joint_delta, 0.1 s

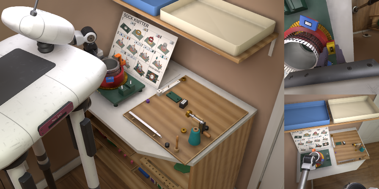R joints -94 101 81 125 76 91 73, 574 193 134, 0 0 -100, -97 25 0, 22. Torso joints 571. Base. Camera -428 -785 1179, 62 42 -66, 55 -84 -2

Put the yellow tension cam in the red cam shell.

R500498504501504498500479
